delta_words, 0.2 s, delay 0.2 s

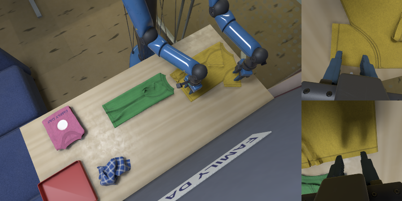R 226 937 354, 0 100 0, 52 0 -85, 37. L 521 938 442, 0 100 0, 2 0 100, 40. Base. Camera 993, 0 96 29, 100 0 0

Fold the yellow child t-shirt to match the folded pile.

R right 14 down 9 near 22 L right 20 down 9 near 23 cw 1
